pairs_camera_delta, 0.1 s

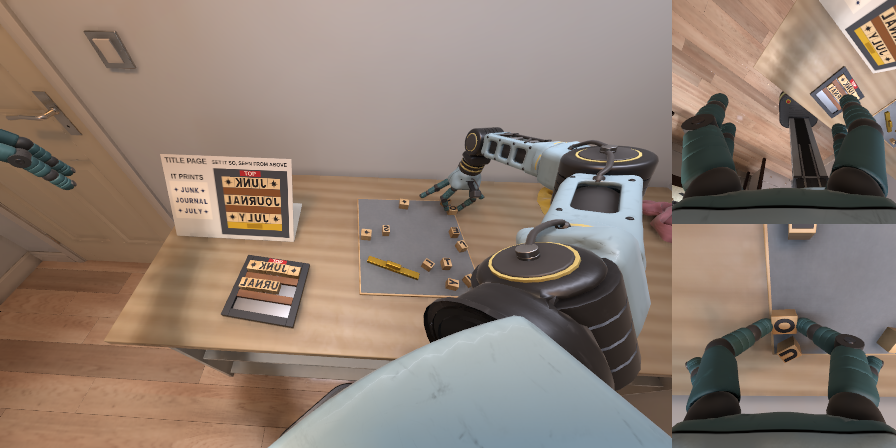R 373 -67 785, 0 64 77, -100 -2 2, 22, tips 19 -18 130, 19 19 132, -19 94 114, -19 -94 114. L -438 -40 319, 0 64 77, 81 -45 38, 112, tips 19 66 131, 19 -66 131, -19 -66 131, -19 66 131. Base. Head -36 50. Camera 601, 0 -64 -77

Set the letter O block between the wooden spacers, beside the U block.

R: position x=-20 y=-9 z=-27 rotation rx=-0.1 ry=-1.9 rz=-2.3 grip=-15 thumb thumb_x=+0 thumb_y=+5 thumb_z=-2 index index_x=+0 index_y=-10 index_z=-3 middle middle_x=+0 middle_y=+0 middle_z=+0 ring ring_x=+0 ring_y=+0 ring_z=+0 | L: position x=+0 y=+0 z=+0 rotation rx=+0.1 ry=+0.0 rz=+0.0 | base forward=+0 left=+0 turn_left=+0.0
